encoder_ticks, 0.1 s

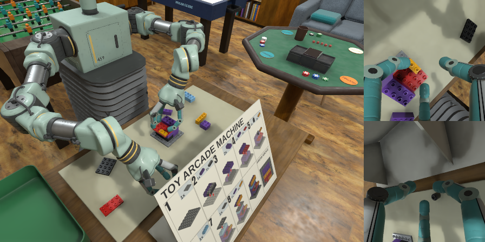R joints 85 40 -75 65 -109 72 -36, 725 -252 82, 50 39 -78, -61 -48 -63, 32, tips 0 -24 147, 20 12 147, -21 12 146. L joints 97 5 -86 66 -97 89 -62, 559 -116 109, -4 -44 -90, -9 -89 44, 52, tips 0 35 147, 29 -17 147, -30 -17 147. Torso joints 242. Base. Camera 957 -500 656, -45 56 -69, 75 66 5
3015,2500,1197,2788,812,2866,1639,32,0,-24,147,20,12,147,-21,12,146,3147,2102,1065,2795,941,3057,1344,52,0,35,147,29,-17,147,-30,-17,147,242,0,0,2048

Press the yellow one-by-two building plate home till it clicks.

3016,2499,1197,2788,811,2865,1639,32,0,-24,147,21,12,147,-21,12,147,3194,2052,1012,2749,945,3143,1239,80,0,48,146,42,-24,147,-41,-24,147,242,0,0,2048
